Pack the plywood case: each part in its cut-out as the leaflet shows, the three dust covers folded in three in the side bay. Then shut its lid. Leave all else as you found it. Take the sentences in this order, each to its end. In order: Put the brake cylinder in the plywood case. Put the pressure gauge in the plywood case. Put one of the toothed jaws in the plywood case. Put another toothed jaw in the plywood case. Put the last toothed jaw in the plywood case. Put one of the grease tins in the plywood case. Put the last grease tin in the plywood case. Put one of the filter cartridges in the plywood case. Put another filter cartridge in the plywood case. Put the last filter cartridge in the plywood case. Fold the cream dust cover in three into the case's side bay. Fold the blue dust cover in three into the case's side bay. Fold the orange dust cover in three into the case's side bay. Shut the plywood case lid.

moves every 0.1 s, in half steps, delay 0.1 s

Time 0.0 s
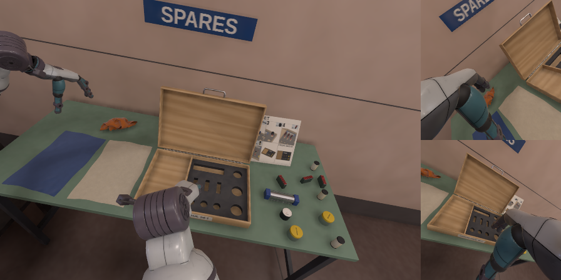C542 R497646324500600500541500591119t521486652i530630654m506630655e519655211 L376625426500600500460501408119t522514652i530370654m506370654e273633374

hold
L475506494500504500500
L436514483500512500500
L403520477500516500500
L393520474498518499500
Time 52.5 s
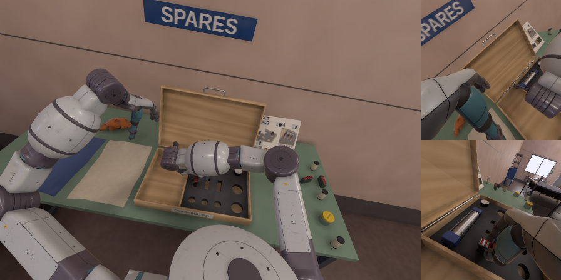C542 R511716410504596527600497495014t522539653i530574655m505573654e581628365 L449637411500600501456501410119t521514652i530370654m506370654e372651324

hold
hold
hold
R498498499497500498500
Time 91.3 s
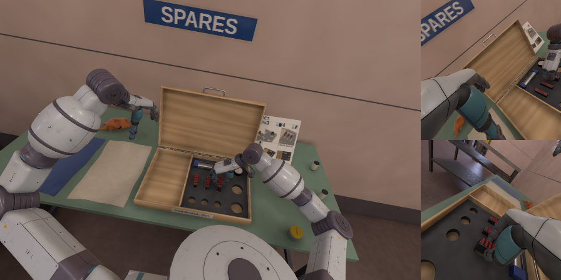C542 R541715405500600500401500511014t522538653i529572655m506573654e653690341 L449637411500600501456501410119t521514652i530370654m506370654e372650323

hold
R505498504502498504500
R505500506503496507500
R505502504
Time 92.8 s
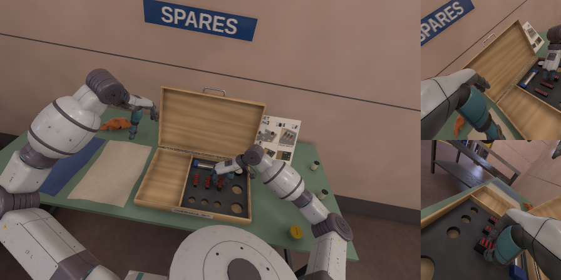C542 R542716406497600501400497508014t522538653i529572655m506573654e653693339 L449637411500600501456501410119t521514652i530370654m506370654e372650323

R498504499
R500506500
R500506500
R500506500
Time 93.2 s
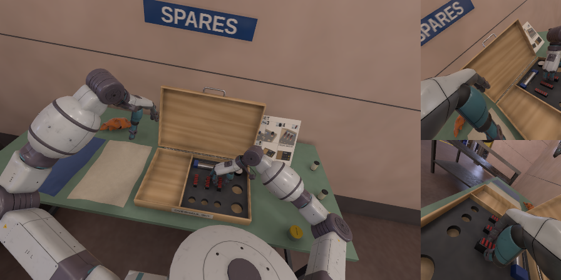C542 R542718406497600501400497508014t522538653i529572655m506573654e653694339 L449637411500600501456501410119t521514652i530370654m506370654e372650323

R501506498
R501506498
hold
R498500499
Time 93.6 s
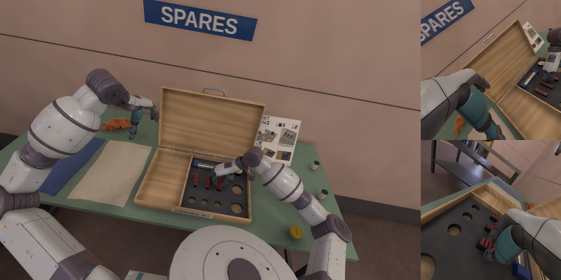C542 R542720406497600501400497509014t522538653i529572655m506573654e653695339 L449637411500600501456501410119t521514652i530370654m506370654e372650323

hold
hold
R500498500t502516496i500488496m500496498
Rt501505499i500496499m500499500
Rt500499500i500501500m500501500
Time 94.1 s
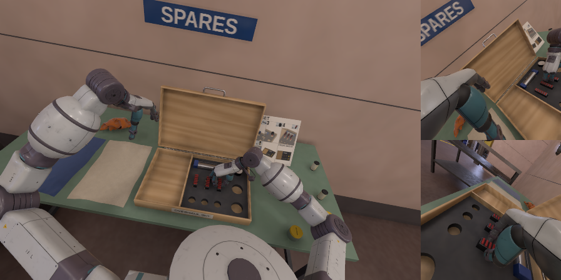C542 R542721406497600501400497509014t522537653i530572655m505573654e653695339 L449637411500600501456501410119t521514652i530370654m506370654e372650323

hold
Ri500501500m500501500
Rt500500499m500501500
Rt500498500i500503500m500503500
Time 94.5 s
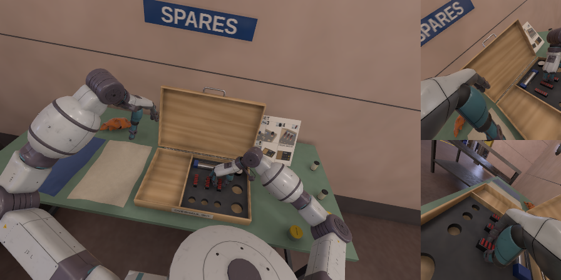C542 R542720406497600501400497509018t522535653i530574656m505574655e653695339 L449637411500600501456501410119t521514652i530370654m506370654e372650323

Rt500494500i500509499m500508500
Rt500494500i500509499
Rt500497500i500506499
Rt500501500
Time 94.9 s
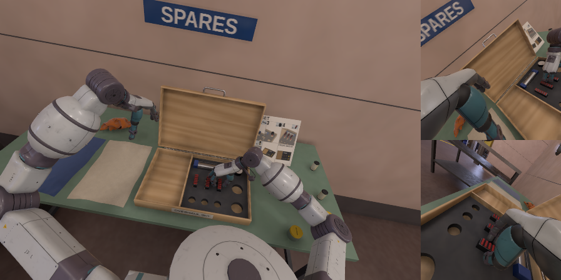C542 R542720406497600501400497509031t522530653i530582655m505582655e653695339 L449637411500600501456501410119t521514652i530370654m506370654e372650323

Rt500503500
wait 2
R500492500
R500482500
R500476500e502482504
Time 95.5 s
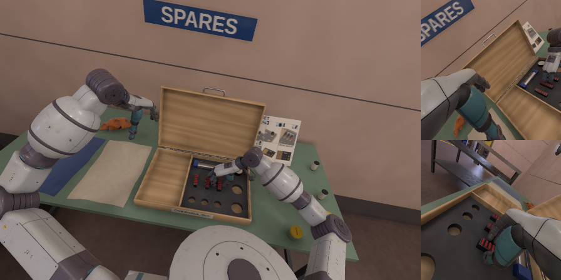C542 R542720406497600501400497509029t522533653i530583654m505582655e653695339 L449637411500600501456501410119t521514652i530370654m506370654e372650323

R500476500
R500476500
R504476498
R521468488500504500500
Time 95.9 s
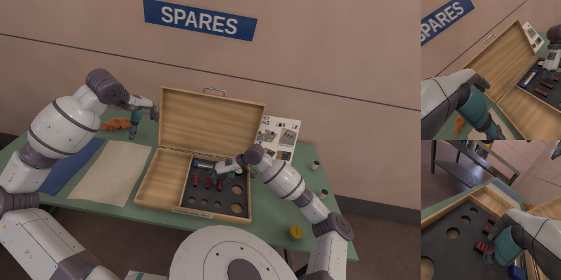C542 R542715406497600501400497509029t522533653i530583654m505582655e653691340 L449637411500600501456501410119t521514652i530370654m506370654e372650323

R539460476500506497500
R550456472498508496500i500499500
R547458472498506496500
R530476482498504496500
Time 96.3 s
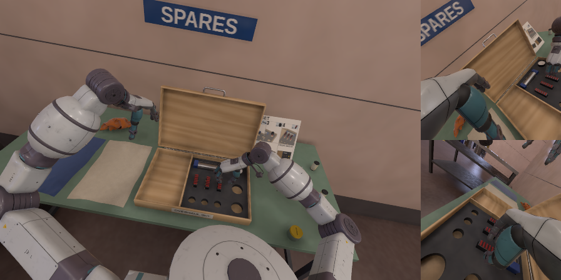C542 R548707402498600501401498512029t522533653i530583654m505582655e659688336 L449637411500600501456501410119t521514652i530370654m506370654e372650323

hold
hold
hold
R536498477500502500500t499498500i500503500m500503499e532494469
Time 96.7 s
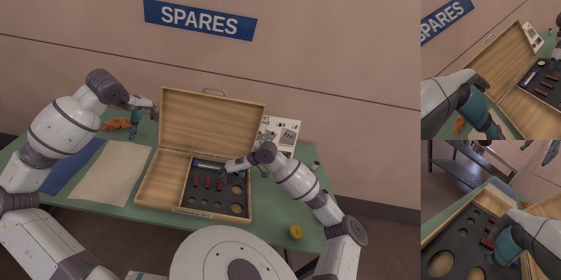C542 R552704400500600500401500514029t522533653i530582654m505582655e661686334 L449637411500600501456501410119t521514652i530370654m506370654e372650323

R571498453500506500500t499495500i500506500m500506499e562492434
R588498440499506502500t500491500i500509500m500509500e574494415
R586500439499506502500t500489500i500511500m500511500e568494413
R585504440499506502500t500489500i500511500m500511500e564492408
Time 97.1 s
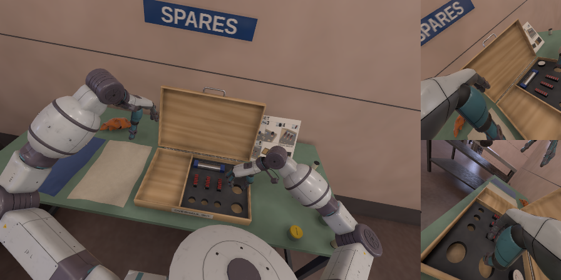C542 R566703390500600501402500517043t521526653i530590654m505590654e675684319 L449636410500600502456501410119t521514652i530370654m506370654e372650323

R585502443498506499500t500489500i500511500m500511500
R585502443498506499500t500489500i500511500m500511500
R585500440
R585502440497506500500
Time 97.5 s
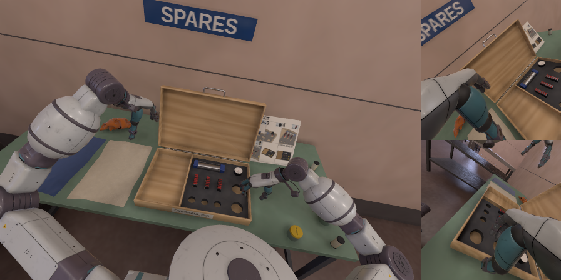C542 R584704378500600501402500522070t521513653i530604654m505604654e688682298 L449637411500600501456501410119t521514652i530370654m506370654e372650323

R585502443497506500500
R585502443498506499500e538462392
R584502442498506499500e532454390
R584500442497506500500
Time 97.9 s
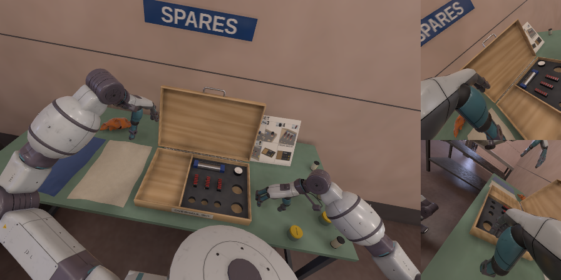C542 R600704368500600501403500525075t521510653i530606654m505606654e695677280 L449637411500600501456501410119t521514652i530370654m506370654e372651323

R585500443499506502500
R587500442498506499500
R581502445498506499500
R559514459
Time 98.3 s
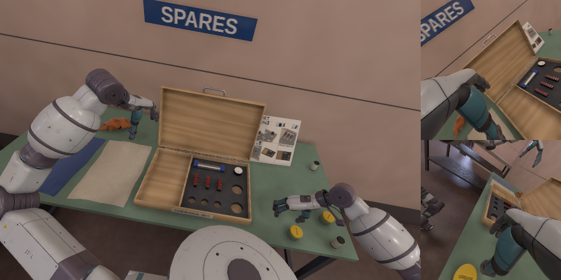C542 R618704356500600500405500530075t521510653i530606654m505606654e699666256 L449637411500600501456501410119t521514652i530370654m506370654e372651323

R539526474
R529532484
R527528487
R517518490
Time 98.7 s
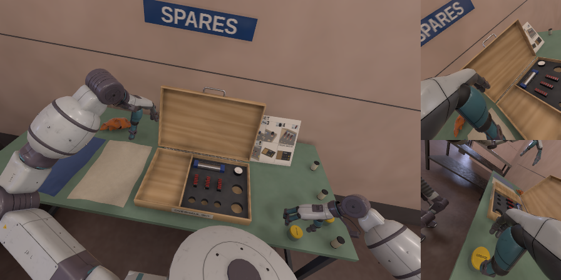C542 R629709348500600500405500531075t521510653i530606654m505606654e699659241 L449637411500600501456501410119t521514652i530370654m506370654e372651324

hold
hold
hold
hold
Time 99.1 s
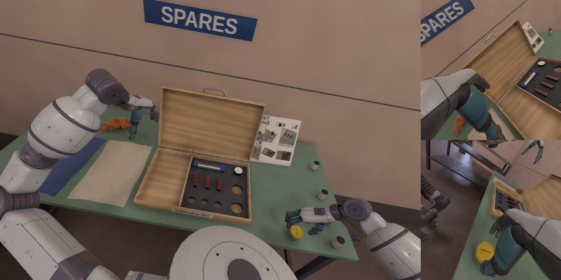C542 R630711347500600500405500531075t521510653i530606654m505606654e699658240 L449637411500600501456501410119t521514652i530370654m506370654e372651324

hold
R500520503
R501538506
R499544504
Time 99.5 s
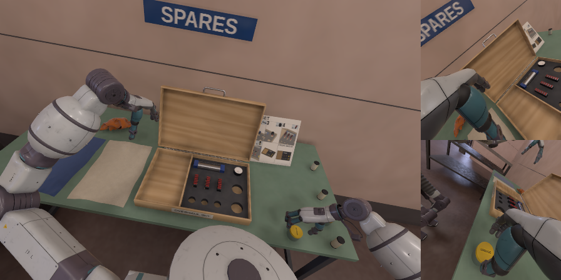C542 R630712348500600500405500531075t521510653i530606654m505606654e699658241 L449637411500600501456501410119t521514652i530370654m506370654e372651324

R500536503
R500530500
R501528498
R500518500503500500500
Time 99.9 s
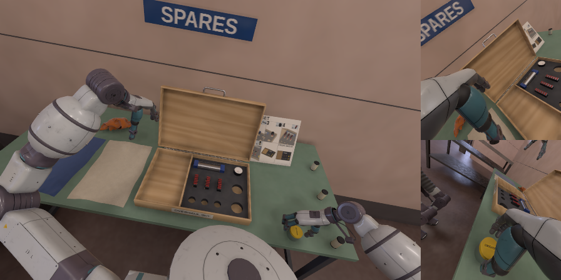C542 R630720348500600499405500531075t521510653i530606654m505606654e699659241 L449637411500600501456501410119t521514652i530370654m506370654e372651324

hold
hold
hold
Rt500506500i500496500m500497500
Rt500508500i500494500m500495500
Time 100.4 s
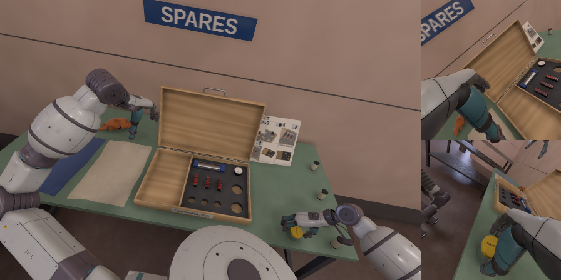C542 R630722348500600500405500531075t521510653i530606654m505606654e699659241 L449637411500600501456501410119t521514652i530370654m506370654e372651324

hold
Rt500504500i500495500m500495500
Rt500503500i500495500m500495500
Rt500498500i500495500
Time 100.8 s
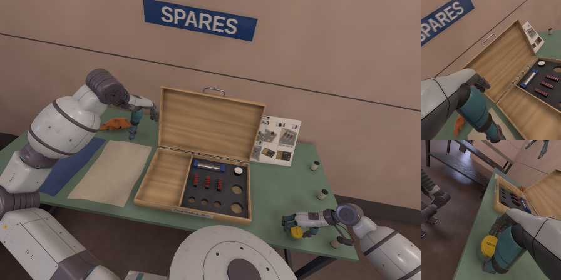C542 R631722348500600500405500531061t521517653i530599654m505600654e699659241 L449637411500600501456501410119t521514652i530370654m506370654e372651324

Ri500495500m500496500
Ri500495500m500496500
Ri500496500m500496500
Ri501500500m500496500
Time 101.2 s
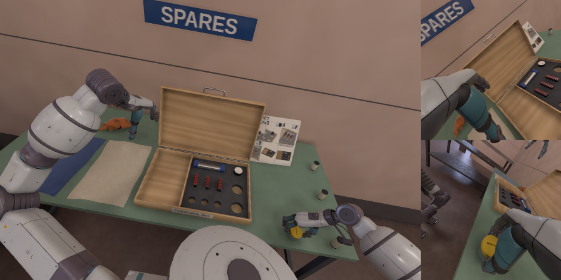C542 R630722348500600500405500531058t521516653i530594654m505595654e699659241 L449637411500600501456501410119t521514652i530370654m506370654e372651324

Ri500502500m500496500
Ri500502500m500496500
Rm500496500
Rm500496500
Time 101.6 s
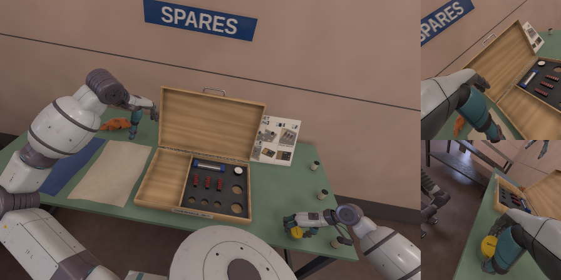C542 R630722348500600500405500531056t521515653i530594654m506590654e699659241 L449637411500600501456501410119t521514652i530370654m506370654e372651324

Rt500507500i500497500m501500500
Rt501516499i500491499m500498499
Rt502524497i500486498m500495498
Rt501523496i500487497m500492497
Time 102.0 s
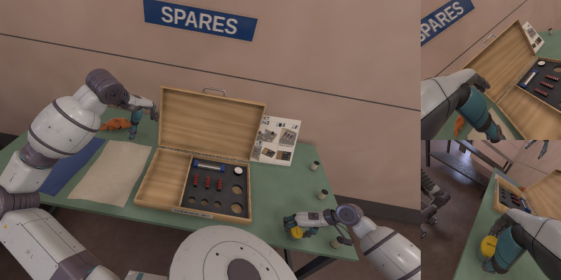C542 R630722348500600500405500531051t522519653i530592654m506590654e699659241 L449637411500600501456501410119t521514652i530370654m506370654e372651324

Rt501524496i500484497m501489497
hold
hold
Ri499485497
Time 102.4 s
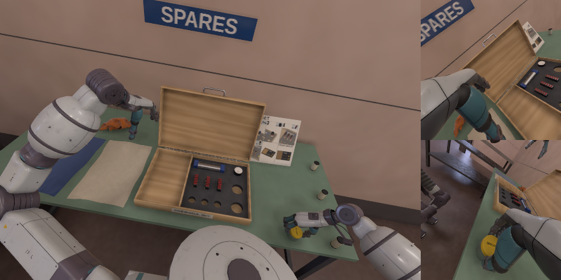C542 R630722348500600500405500531049t522520653i530591654m506589654e699659241 L449637411500600501456501410119t521514652i530370654m506370654e372651324

hold
hold
R499482502
R498464503
R498454503
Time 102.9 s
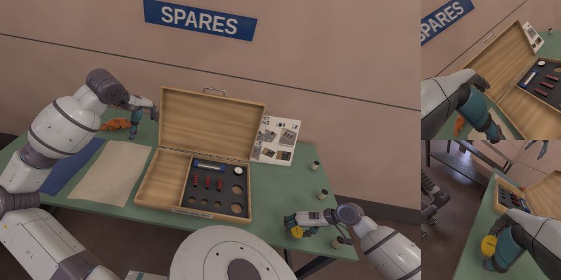C542 R630719349500600500405500531049t522520653i530591654m506589654e699659241 L449637411500600501456501410119t521514652i530370654m506370654e372651324

R495456504
R482460514500510500500
R471466526497520500500
R465470531497524500500
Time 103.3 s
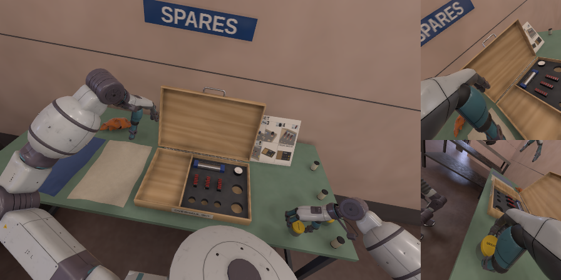C542 R628711351500600500407500536049t522520653i530591654m506589654e699659242 L449637411500600501456501410119t521514652i530370654m506370654e372651324

R463470530500526500500
R463470530502526501500
R463470530502526501500
R458482534500528500500
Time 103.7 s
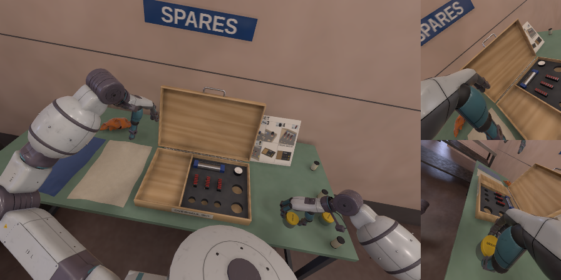C542 R619704358500600499416500555049t522520653i530591654m506589654e699664251 L449637411500600501456501410119t521514652i530370654m506370654e372651324

R455492539500532500500e499518546
R452500542500534500500e498518550
R451500541503536500500
R452502539503536500500
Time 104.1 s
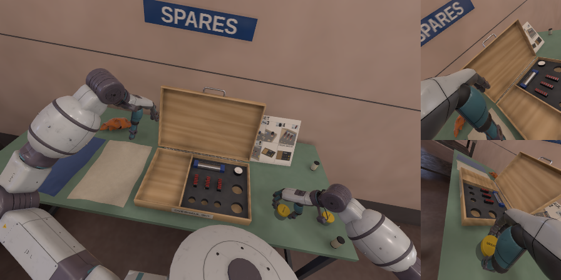C542 R611704365500600499430501571049t522520653i530591654m506589654e699668260 L449637411500600501456501410119t521514652i530370654m506370654e372650323

R452498539503534500500
R451500541500534500500
R451500541500534500500
R451500541501536498500
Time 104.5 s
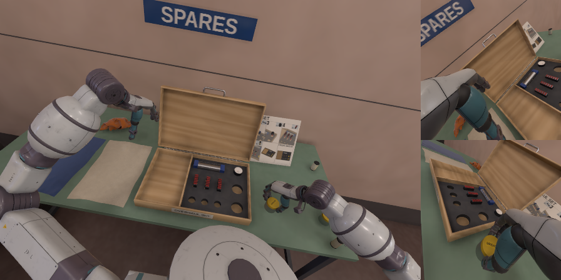C542 R600704374499600499450501587049t522520653i530591654m506589654e696674274 L449637411500600501456501410119t521514652i530370654m506370654e372650323

R452502539501536498500
R451502541501534498500
R451500541501534498500
R451500541501536498500e458516593
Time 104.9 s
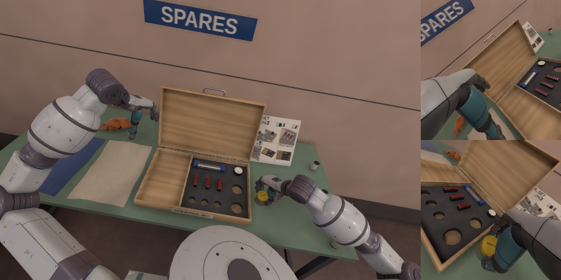C542 R589704384499600499477501597049t522520653i530591654m506589654e688681297 L449637411500600501456501410119t521514652i530370654m506370654e372650323

R451500541501536498500
R452500539501534498500
R452502539501534498500
R452502542500534497500
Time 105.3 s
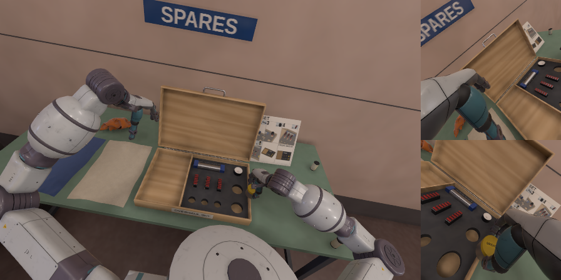C542 R579704392499600500503500600049t522520653i530591654m506589654e677684316 L449637411500600501456501410119t521514652i530370654m506370654e372650323

R452502539500534497500
R460510535500528497500
R470520528501520498500e460506545
R477526525501516498500
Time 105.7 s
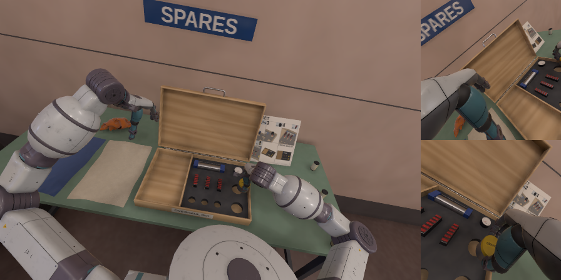C542 R571705399499600500522500597049t522520653i530591654m506589654e667686328 L448637411500600501456501410119t521514652i530370654m506370654e372650323

R481524523501516498500
R485522517
R491522509
R496522502500500500500
